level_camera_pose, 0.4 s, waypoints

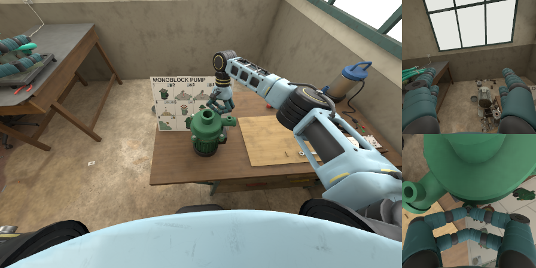R 90 481 420, 1 95 -30, -84 17 51, 3, tips 19 -10 110, 19 9 108, -19 5 107, -19 -4 106. L -456 147 320, -12 7 99, 98 14 11, 112, tips 19 66 131, 19 -66 131, -19 -66 131, -19 66 131. Base. Camera 674, 0 84 53, 100 0 0
R522620355501595470416517551003t500500500i500500500m500500500r500500500 L386537330488507599598514511112t500500500i500500500m500500500r500500500 B500500500

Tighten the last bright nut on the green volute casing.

R524620353501595470466529590000t500502498i500497498m500498498r500502498
